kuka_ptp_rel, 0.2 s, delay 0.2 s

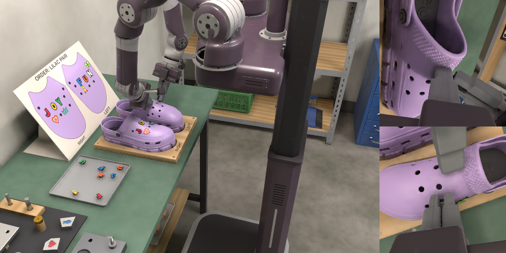R joints -2 46 60 83 -48 -32 -38, 354 -93 117, 21 40 -89, 98 -11 18, 6. L joints -13 55 64 54 -84 -44 102, 378 -40 122, 2 -71 -71, 3 -71 71, 0. Torso joints 934. Base. Camera -174 1099 903, 26 -77 -58, -95 -31 -1

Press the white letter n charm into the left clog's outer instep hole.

R: PTP_REL {A1 0.03, A2 0.02, A3 -0.04, A4 0.00, A5 -0.07, A6 0.01, A7 0.04}
R: GRIP(8.0)
L: PTP_REL {A1 -0.02, A2 0.02, A3 -0.04, A4 -0.01, A5 -0.02, A6 0.01, A7 0.05}
